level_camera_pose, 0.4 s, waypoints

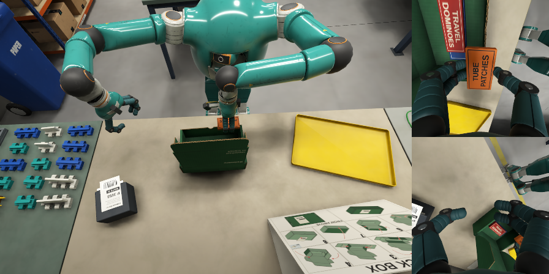R -326 579 379, 10 98 14, 56 -18 81, 44, tips 0 -31 130, 12 30 131, -12 30 131. L 28 662 402, 1 100 0, -3 0 100, 45, tips 0 31 145, 12 -31 146, -12 -31 147. Base. Camera 785, -8 89 45, 100 9 0
R418645345510598514556482581044t500500500i500500500m500500500 L507666351501600500497500600045t500500500i500500500m500500500 B500500500

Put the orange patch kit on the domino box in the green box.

Ri500501500 L493670337501600500497500600030t500491498i500507499m500506498
